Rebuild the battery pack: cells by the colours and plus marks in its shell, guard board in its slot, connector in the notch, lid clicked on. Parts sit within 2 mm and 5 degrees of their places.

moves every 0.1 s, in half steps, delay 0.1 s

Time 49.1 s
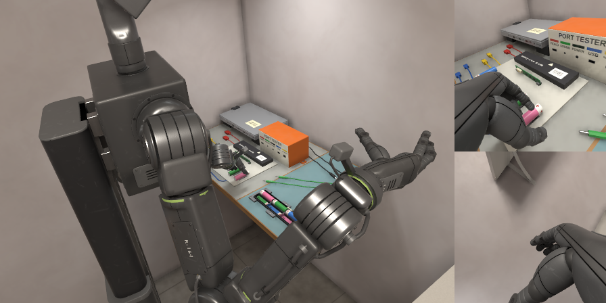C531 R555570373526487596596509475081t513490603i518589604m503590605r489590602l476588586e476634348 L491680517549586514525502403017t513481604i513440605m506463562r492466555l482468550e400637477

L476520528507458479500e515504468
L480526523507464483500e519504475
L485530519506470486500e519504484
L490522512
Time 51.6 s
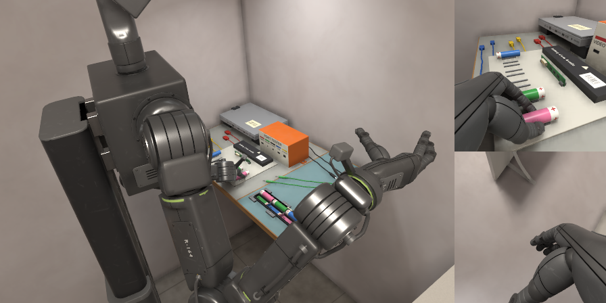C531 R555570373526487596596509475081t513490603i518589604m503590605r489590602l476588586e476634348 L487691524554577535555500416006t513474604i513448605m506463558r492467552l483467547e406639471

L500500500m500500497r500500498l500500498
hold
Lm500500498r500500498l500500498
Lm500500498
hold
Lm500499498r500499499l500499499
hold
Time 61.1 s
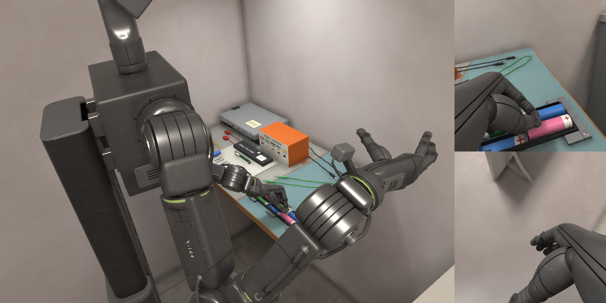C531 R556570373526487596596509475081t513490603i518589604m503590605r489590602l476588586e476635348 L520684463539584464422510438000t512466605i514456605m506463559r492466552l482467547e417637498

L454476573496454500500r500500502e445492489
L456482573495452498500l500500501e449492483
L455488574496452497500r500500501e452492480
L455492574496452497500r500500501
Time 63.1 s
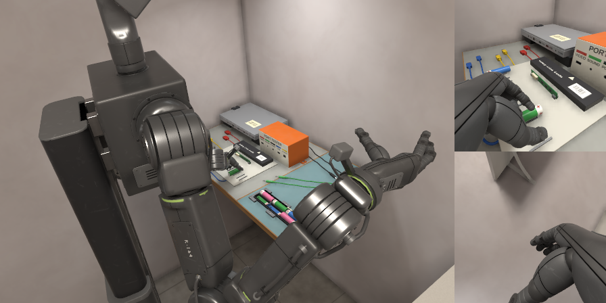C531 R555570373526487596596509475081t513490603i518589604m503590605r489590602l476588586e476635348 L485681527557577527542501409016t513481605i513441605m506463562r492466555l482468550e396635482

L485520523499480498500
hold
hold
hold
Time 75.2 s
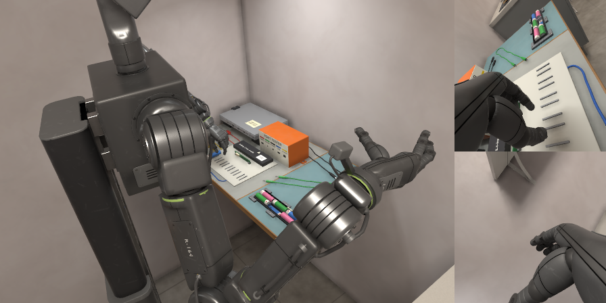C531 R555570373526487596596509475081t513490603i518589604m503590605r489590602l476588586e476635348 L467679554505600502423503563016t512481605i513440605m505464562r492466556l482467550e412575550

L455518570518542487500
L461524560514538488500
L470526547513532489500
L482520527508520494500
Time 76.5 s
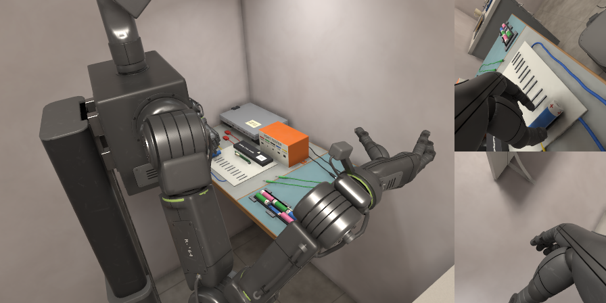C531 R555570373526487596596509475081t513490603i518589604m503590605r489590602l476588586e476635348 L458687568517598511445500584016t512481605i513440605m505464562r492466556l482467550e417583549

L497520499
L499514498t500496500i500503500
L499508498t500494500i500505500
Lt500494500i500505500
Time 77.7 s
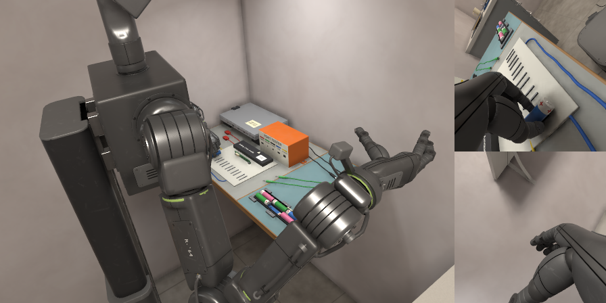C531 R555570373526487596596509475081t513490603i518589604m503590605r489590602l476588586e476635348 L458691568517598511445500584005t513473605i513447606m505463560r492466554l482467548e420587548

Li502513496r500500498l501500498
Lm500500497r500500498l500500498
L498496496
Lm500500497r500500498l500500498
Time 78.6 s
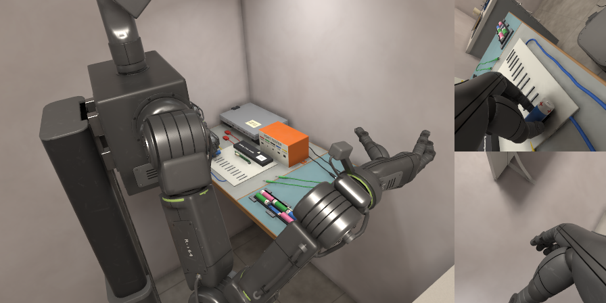C531 R555570373526487596596509475081t513490603i518589604m503590605r489590602l476588586e476635348 L458691568517598511445500584005t513473605i513448606m505463554r492467549l482466544e419587548

L503476492
L510462479
L518452464500498500500
L531448442498490501500r499499499
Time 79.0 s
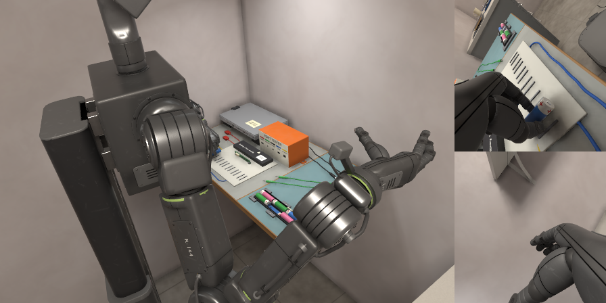C531 R555570373526487596596509475081t513490603i518589604m503590605r489590602l476588586e476635348 L459687566517598511445500584006t513473605i513448606m506462553r492466548l482465543e417584549

L545448424497480499500
L552456411495468498500
L554464403492460497500
L555472401489454496500
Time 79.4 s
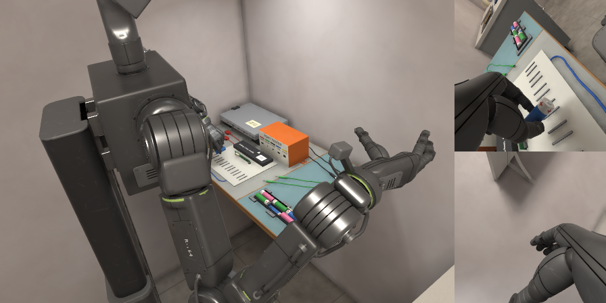C531 R555570373526487596596509475081t513490603i518589604m503590605r489590602l476588586e476635348 L466679554515598512435501576006t513473605i513448606m506462553r491465547l482465543e410576550

L556476402491454496500
L548482413491460496500
L538486429494468496500
L533490441496472496500
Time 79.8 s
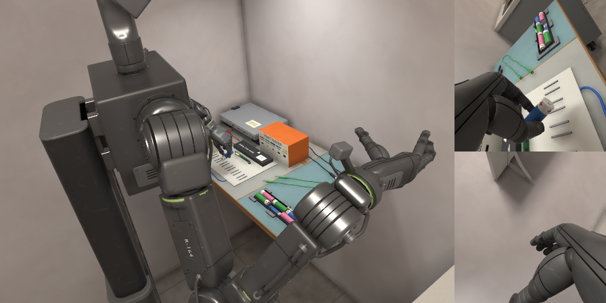C531 R555570373526487596596509475081t513490603i518589604m503590605r489590602l476588586e476635348 L474676540514598511419505559006t513473605i513448606m506462553r491465547l482465543e407574549

L529492445496476497500
L526496449496478497500
L525496452496478497500e483536488
L526496453496478497500e481544485
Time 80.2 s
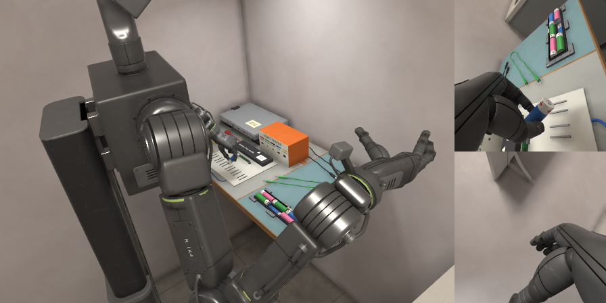C531 R555570373526487596596509475081t513490603i518589604m503590605r489590602l476588586e476635348 L480675530514599510411508545006t513473605i513448606m506462553r491465547l482465543e407577549

L526494453496478497500e486544485
L533496441496472496500e491554482
L545496424496462493500e497572477
L553498406496456491500
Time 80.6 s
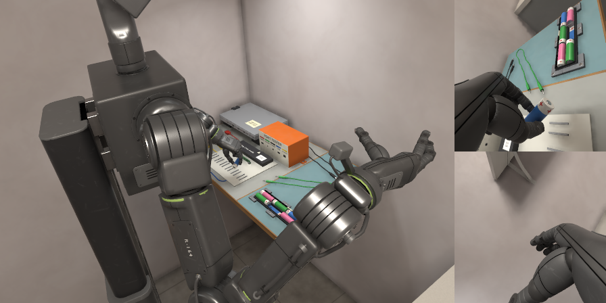C531 R555570373526487596596509475081t513490603i518589604m503590605r489590602l476588586e476634348 L484675522513599510406509534006t513473605i513448606m506462553r491465547l482465543e404585546

L557498400496452491500
L557500400496452491500
L557502400496452491500
L556506398496452491500
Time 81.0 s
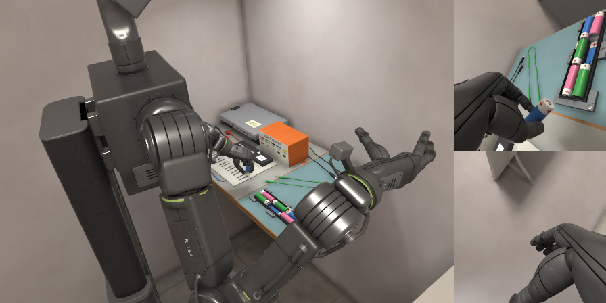C531 R555570373526487596596509475081t513490603i518589604m503590605r489590602l476588586e476634348 L495675505515598511401515504006t512473605i513448606m506462553r491465547l482465543e406602539

L554510399497452490500e543626393
L554514399497452490500
L555516401499452489500
L553522402500452491500
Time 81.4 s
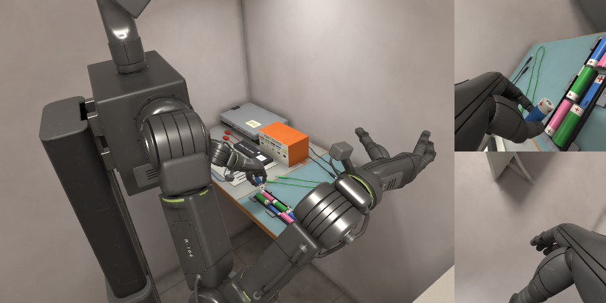C531 R555570373526487596596509475081t513490603i518589604m503590605r489590602l476588586e476634348 L504677488517598513405520476006t512473605i513448606m506462553r491465547l482465543e412623523

L552528407500452491500e547580340
L540532424500458491500e530560346
L526532444501466493500e514538368
L512526470502478495500e505520412
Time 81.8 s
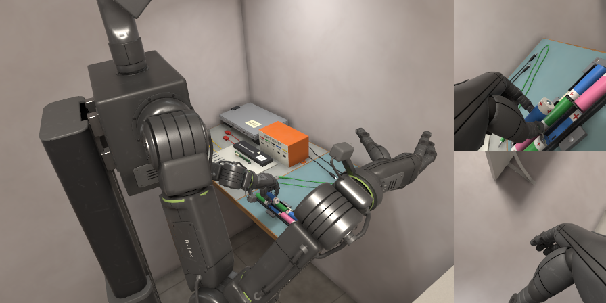C531 R556570373526487596596509475081t513490603i518589604m503590605r489590602l476588586e476634348 L513682473518597518416524452006t512473605i513448606m506462553r491465547l482465543e420638497

Le502508454
L499506498
hold
hold
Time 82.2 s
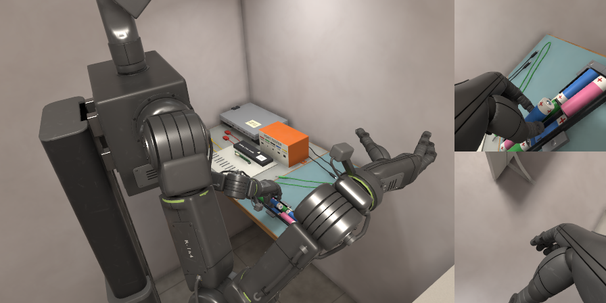C531 R555570373526487596596509475081t513490603i518589604m503590605r489590602l476588586e476634348 L514684471518596520420526446006t512473605i513448606m506462553r491465547l482465543e420640486

hold
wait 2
L497500504
hold
L497500504
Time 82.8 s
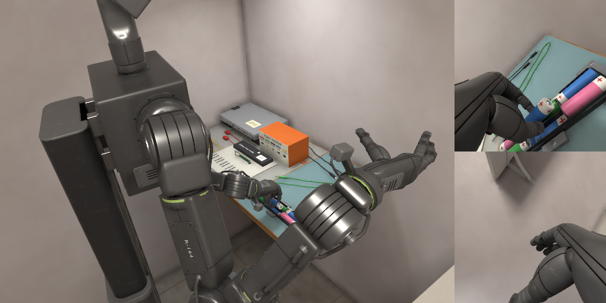C531 R555570373526487596596509475081t513490603i518589604m503590605r489590602l476588586e476634348 L514685471518596520420526446006t512473605i513448606m506462553r491465547l482465543e420640486

hold
hold
L496506502498498501500
L496512500
L496518500
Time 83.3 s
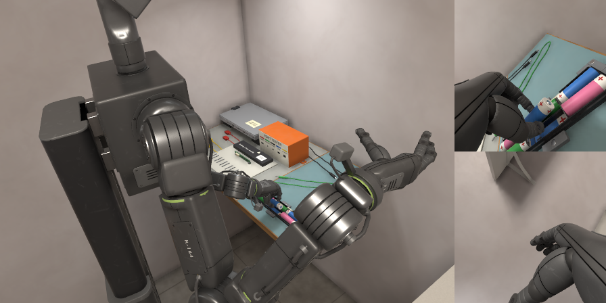C531 R555570373526487596596509475081t513490603i518589604m503590605r489590602l476588586e476634348 L514685471518596520420526446006t512473605i513448606m506462553r491465547l482465543e420640486

L497518499
L498516501
L498512501
L497506504
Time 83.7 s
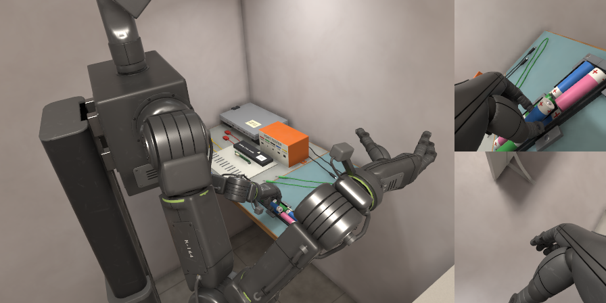C531 R555570373526487596596509475081t513490603i518589604m503590605r489590602l476588586e476634348 L514688471517597519420525445006t512473605i513448606m506462553r491465547l482465543e421640486

L496502504t502490497i502510497r500499500
L494500505t501497499i501503499
Lt500501500i500499500r500501500
Lt499501500i499499500r500501500
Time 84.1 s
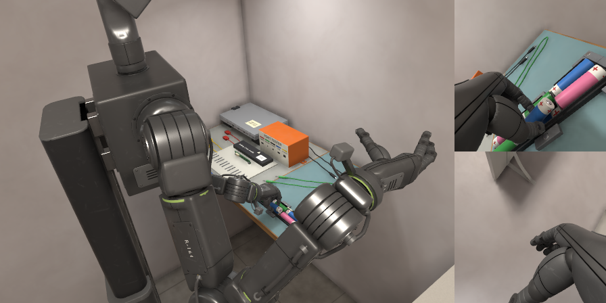C531 R555570373526487596596509475081t513490603i518589604m503590605r489590602l476588586e476634348 L513689471517597519420525445007t513474605i513447606m506462553r491464547l482465543e420640486

Lt499502500i499498500
Lt500502500i500498500
Lt500504500i500495500m500500501r500500501l500501501
Lm500499503l500500502
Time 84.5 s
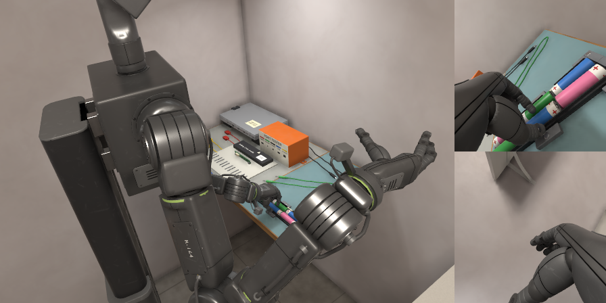C531 R555570373526487596596509475081t513490603i518589604m503590605r489590602l476588586e476634348 L513689471517597519420525445010t512477605i513445606m506462553r491465547l482465543e420640486

Lt500502500i500496500m500501505r500501505l500501503
Lm500500505r500501504l501502503
L499498503498500501500t500495500i500502500m500501506r500500506l501502505
L501490502496502506500t500493500i500504500r500500504
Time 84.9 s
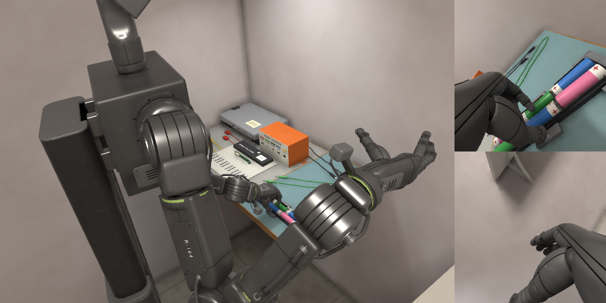C531 R555570373526487596596509475081t513490603i518589604m503590605r489590602l476588586e476634348 L513689471517597519420525445014t512479605i513443605m506463559r492466552l482467546e420640486

L501482502492504511500i500504500e501500497
L503474501488506517500t500494500i500505500e501502488
L503472501488508517500t500494500i500505500e504502489
L502478499491506513500t500495500i500505500
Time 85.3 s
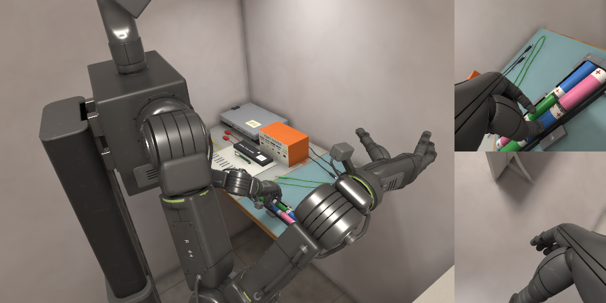C531 R556570373526487596596509475081t513490603i518589604m503590605r489590602l476588586e476634348 L513686472511598514418517446003t512471605i513448605m506463562r492466555l482467550e420640486

L500488500t500494500i500505500
Lt500495499i501505500
Li501505500
hold
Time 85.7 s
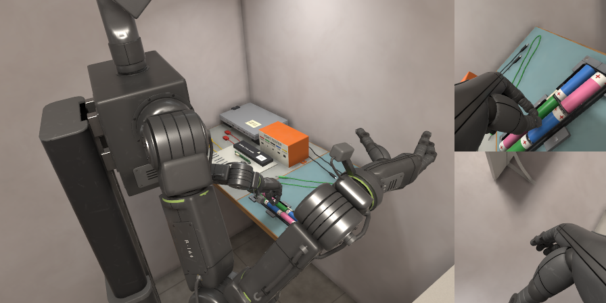C531 R556570373526487596596509475081t513490603i518589604m503590605r489590602l476588586e476635348 L514684471507599511416512447000t513465605i514453606m506463562r492466555l482467550e421641485

Lt501494498i501505498
Lt501489497i501510496m500500497r500500498l500500498
Lt501490497i501508496l501500498
L498504501t501495499i501504499r500500497l501500498
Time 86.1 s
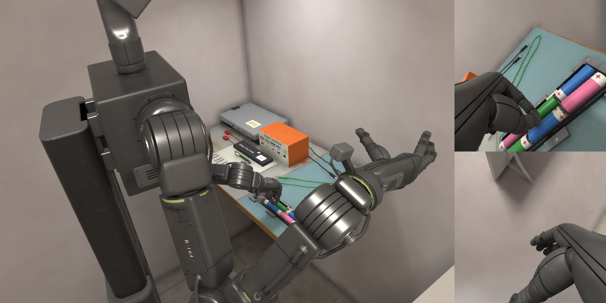C531 R555570373526487596596509475081t513490603i518589604m503590605r489590602l476588586e476634348 L514684471507599511416512447000t512463604i514455605m506463560r492466554l482467549e421641485

L497514504499500498500m500500497l500500498
L497524504t501496498r500500498
L496528504r500499498l500499499
L496526502r500499499
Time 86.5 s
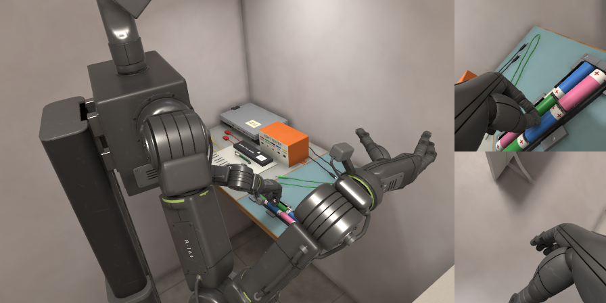C531 R555570373526487596596509475081t513490603i518589604m503590605r489590602l476588586e476634348 L514687472507599511416512447000t513463604i514454606m506463557r492466552l482467546e421641485

L496522502
L496520502t501493498i501506497m500500501
Lt501492498i501508497
L500518504t501492498m499500500
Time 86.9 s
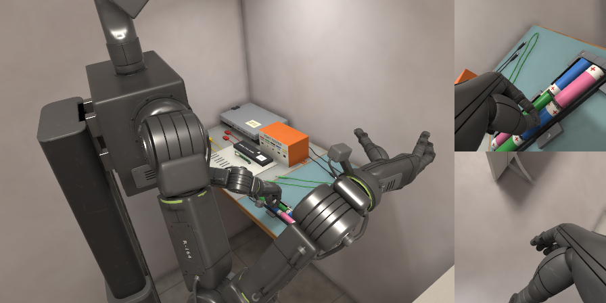C531 R555570372526486596596509475081t513490603i518589604m503590605r489590602l476588586e476634348 L513688471508599511416513447000t512463604i514453606m506463557r492466551l482466546e421640485

Lm500500499
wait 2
L501502506
L501486506
L500468504
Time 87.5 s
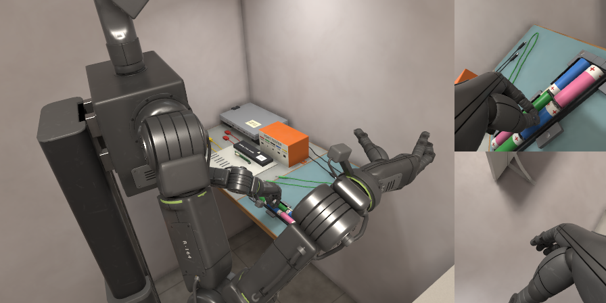C531 R555570372526487596596509475081t513490603i518589604m503590605r489590602l476588586e476635348 L513688471508599511416512447000t512462604i514454606m506463557r492466551l482466546e421641485

L499458503i501509497r500499499l500500499
L497464499t501491497i501510496
L496480500t502490496i502511496m500500499r500499498l500499499
Lt502489495i502512495m500500498l500499499
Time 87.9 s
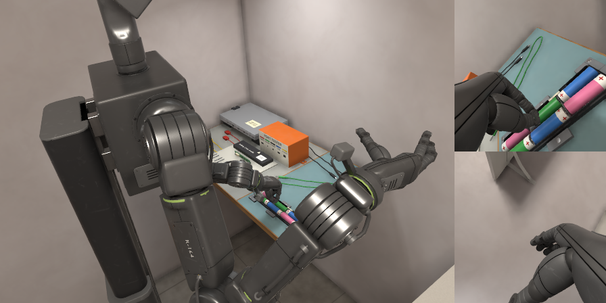C531 R556570373526487596596509475081t513490603i518589604m503590605r489590602l476588586e476635348 L514683472507599511416512447000t511462604i514455606m506463556r492465550l482466545e420641485

Lt502488495i502512495m500500498r500499498l500499498
Lm500500498
Lt502492497i501509497m500500498r500499498l500499498
Lt502494498i501505498
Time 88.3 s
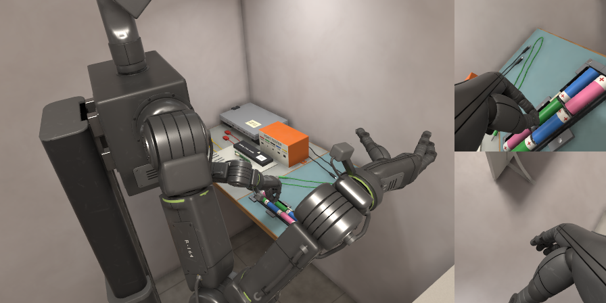C531 R556570373526487596596509475081t513490603i518589604m503590605r489590602l476588586e476634348 L514682472507599511416512447000t511462604i514455606m506463553r492464547l482465543e420641485

Lt501506501i500492502m500504507r500500499
Lt500526503i501478503m499495532r500502502l500501501
Lt500538502i503464500m498467549r499501503l501502504
Lt501539498i505466497m501447540r500502507l501502505
Lt501527496i503482497m503454519l500501505
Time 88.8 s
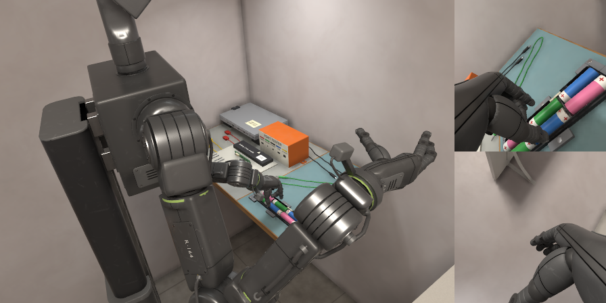C531 R555570373526487596596509475081t513490603i518589604m503590605r489590602l476588586e476634348 L514682472507599511416512447041t511491607i516427608m505449597r491465549l482466545e420641485

Li502491498m500476503
Li502495498m500490499r500500502l500501502
Ll500500501
Ll501500501
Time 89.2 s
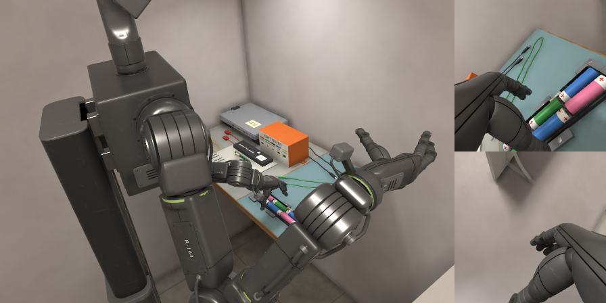C531 R555570373526487596596509475081t513490603i518589604m503590605r489590602l476588586e476634348 L514682472507599511416512447081t512511603i519414605m506412605r492466555l482467549e420641485

L496490506t500495501i501504500m500506500
L495472516t500489501i501510500m500512500
L486460538t500487501m500512500e479498502
L476456568t500487500i500506498m500512500e461496497
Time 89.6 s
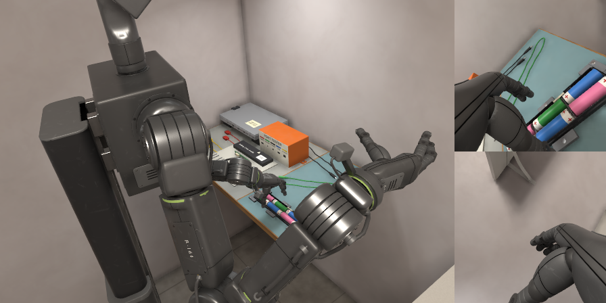C531 R556570373526487596596509475081t513490603i518589604m503590605r489590602l476588586e476634348 L513680473507599511416512447070t513503604i520422607m506419605r492466555l483467550e420640485

L466462598499498503500t500488500i500507499m500512500e447494497
L459472619500498504500t500487500i500512500m500512500e448488517
L456482630500498504500t500488500i500513500m500512500e451482545
L456490634500498504500t500489500i500512500m500511500
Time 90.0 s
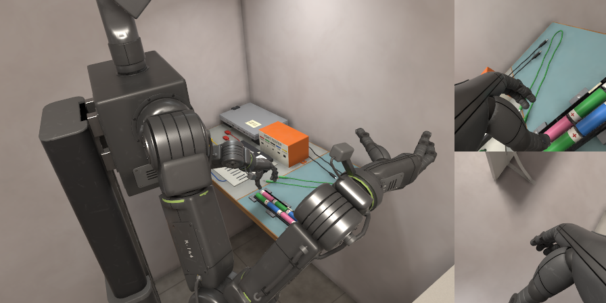C531 R555570373526487596596509475081t513490603i518589604m503590605r489590602l476588586e476635348 L508674489506599510416510447041t513488605i520433605m506434605r492466555l483467550e413640486

L456496636500498504500t500495500i500505500m500505500
L456500636498500505500t500497500i500504500m500504500
L456506636498500505500t500501500i500501500m500501500
L456508636t500495499i499503499m500503499r500500499l500500499
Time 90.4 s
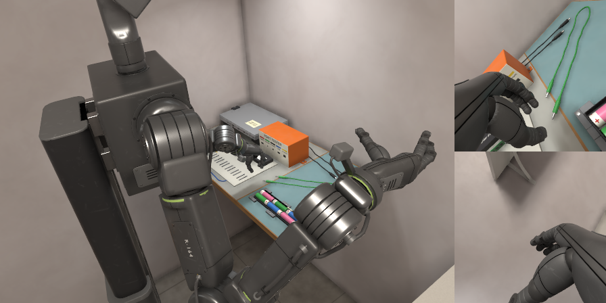C531 R555570373526487596596509475081t513490603i518589604m503590605r489590602l476588586e476634348 L501673512503600509416507446025t513480605i520442605m506442605r492466555l483467550e405635498

L456512634500498504500t500498500i500501500m500501500r500500501l500500501
L457514633500498504500t500497500i500501500m500501500r499500500l500500501
L456518632498498505500t501494499i500503500m500503500r500500499l500500499e480448571
L456522632498498505500t500501500i500500501m500499500r500501500l500500499e485448568
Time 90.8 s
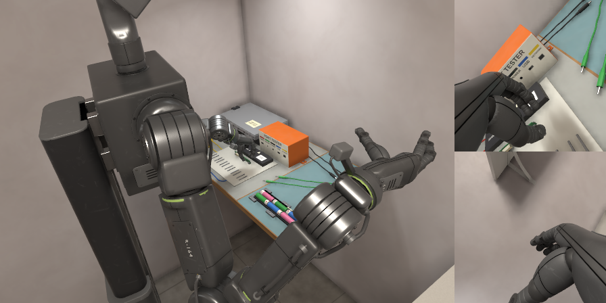C531 R555570373526487596596509475081t513490603i518589604m503590605r489590602l476588586e476634348 L494676534500600509416505446021t513477604i520443605m506444605r491466555l482467550e399627511

L458526626t500502500i500499500m500499500r500500501l500500501
L464530615500498504500r500500501l500500501
L471530593500498504500
L478532567
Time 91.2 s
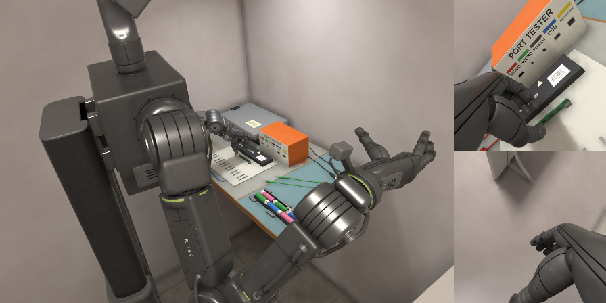C531 R555570373526487596596509475081t513490603i518589604m503590605r489590602l476588586e476634348 L487681555497600507416502445022t513478604i520443605m506444605r492466556l482467550e398619521

L485526541
L491514518501500502500
hold
L499500498
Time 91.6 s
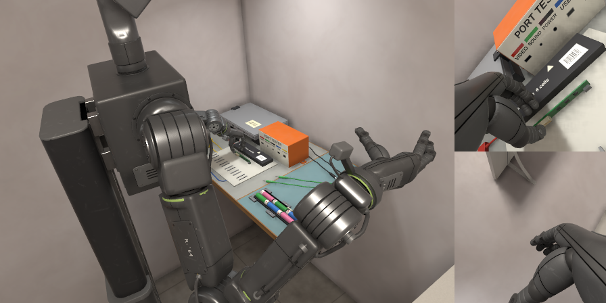C531 R555570373526487596596509475081t513490603i518589604m503590605r489590602l476588586e476634348 L485685562496600507417501445022t513478604i520443605m506444605r492466556l482467550e399617524

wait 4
L498498496
hold
hold
L499498498
hold
hold
L500506496504500491500
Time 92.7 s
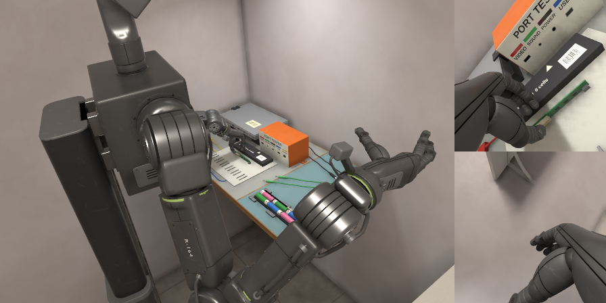C531 R555570373526487596596509475081t513490603i518589604m503590605r489590602l476588586e476634348 L485685562495600507417500445022t513478604i520443605m506444605r492466556l482467550e400618524

L501514493508500485500
L501522493509500487500
L500522496
L499518498
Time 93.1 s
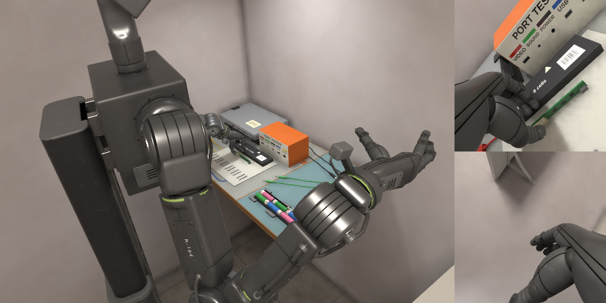C531 R555570373526487596596509475081t513490603i518589604m503590605r489590602l476588586e476634348 L486687561501599510417507445022t513478604i520443605m506444605r492466556l482467550e399620521

L499512498t500498500i500502500m500502500
L500508500t500495500i500504500m500505500
Li500504500
Lt500496500i500504500m500505500
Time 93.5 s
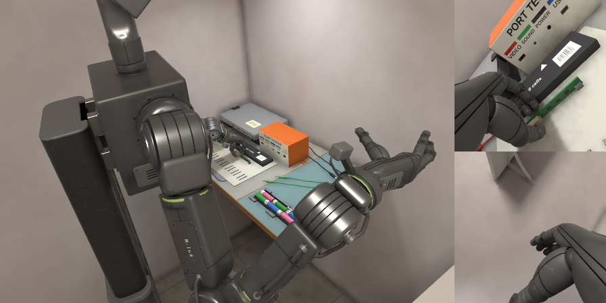C531 R555570373526487596596509475081t513490603i518589604m503590605r489590602l476588586e476634348 L486689561502599512417508445018t513476604i520445605m506446605r492466556l482467550e399621520

L497500499t500497500i500504500m500505500
Lt500497500i500504500m500505500
Lt500497500i500505500m500505500
Lt500496500i500505500m499500500
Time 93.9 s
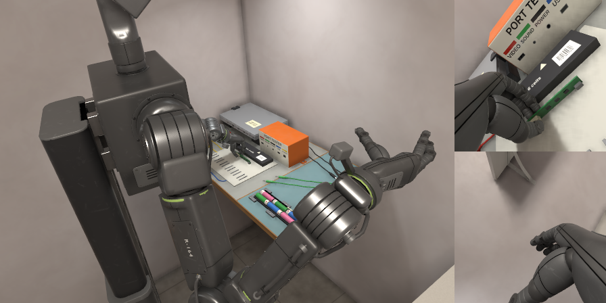C531 R555570373526487596596509475081t513490603i518589604m503590605r489590602l476588586e476634348 L486690561502599512417508445008t513472604i520450605m506452605r492466556l482467550e400622520

Li500505500
Lt500498499i499501499m500503498
Lt500494498i499503498m500506498r500500498l500500499
L499494498t501490496i498505497m500508497l501500498
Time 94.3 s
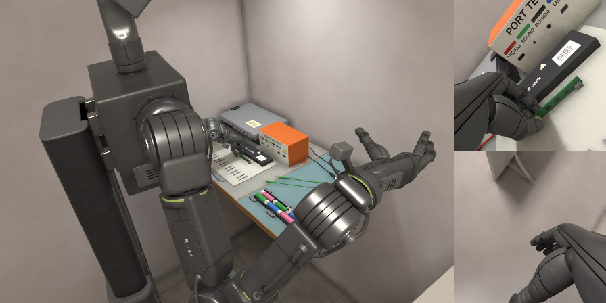C531 R555570373526487596596509475081t513490603i518589604m503590605r489590602l476588586e476634348 L486690561502599512417508445005t513470605i520452606m505452605r492466556l482467550e400622520

L498482496t501490496i499506498r500500497
L499472494t501490496l501500498
L498468492r500500498l500500498
L500468487500506500500r500500498l500500498
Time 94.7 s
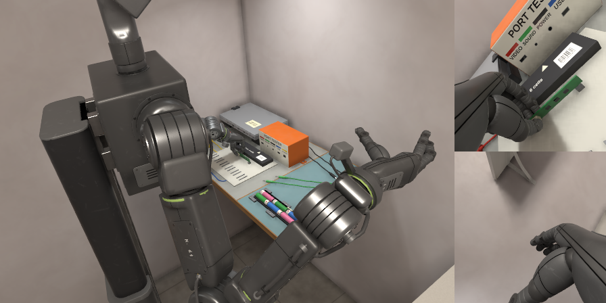C531 R555570373526487596596509475081t513490603i518589604m503590605r489590602l476588586e476634348 L486688561502599512417508445004t513470604i520453605m506453605r492466553l483467548e399621520

L503470483499516498500r500500498l500500498
L504472480499528498500
L503474479499538498500r500500498l500499498
L503476474497546499500
